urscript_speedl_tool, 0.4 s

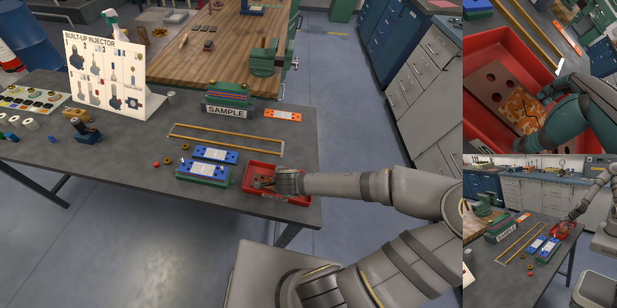R 162 630 356, 0 100 0, 26 0 97, 62, tips 13 2 105, 18 76 106, 4 77 106. Base. Head 13 52. Camera 647, 0 79 61, 100 0 0

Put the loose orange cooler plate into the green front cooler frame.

speedl(in_tool([0.001, 0.001, -0.078, -0.01, 0.00, 0.01]), a=5)
rq_move(51)
set_thumb([0.000, 0.000, 0.000])
set_index([-0.002, 0.006, 0.000])
set_middle([0.000, 0.000, 0.000])
set_base([0.000, 0.000, 0.000])
set_head([0.00, 0.00])
